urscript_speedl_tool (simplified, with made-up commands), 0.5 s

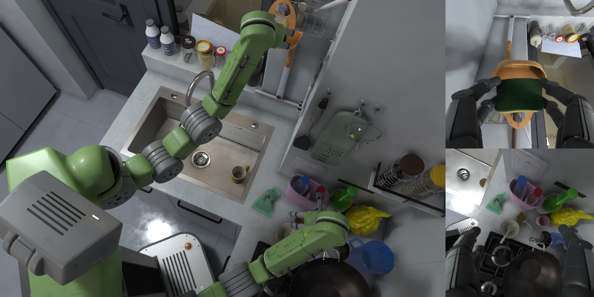R 294 1044 200, 10 95 29, 99 -11 1, 126, tips 18 -74 147, 18 74 147, -18 74 147, -18 -74 147. L 144 713 698, 28 70 66, -92 0 39, 63, tips 19 40 147, 18 -39 147, -18 -40 147, -18 39 147. Camera 2217, -1 91 40, 100 1 0

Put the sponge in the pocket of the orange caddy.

right: speedl(in_tool([0.000, 0.000, 0.000, 0.00, 0.00, 0.00]), a=5)
right: rq_move(0)
right: set_thumb([0.000, 0.000, 0.000])
right: set_index([0.000, 0.000, 0.000])
right: set_middle([0.000, 0.000, 0.000])
right: set_ring([0.000, 0.000, 0.000])
left: speedl(in_tool([0.000, 0.000, -0.003, 0.00, 0.00, 0.00]), a=5)
left: rq_move(128)
left: set_thumb([0.000, 0.000, 0.000])
left: set_index([0.000, 0.000, 0.000])
left: set_middle([0.000, 0.000, 0.000])
left: set_ring([0.000, 0.000, 0.000])
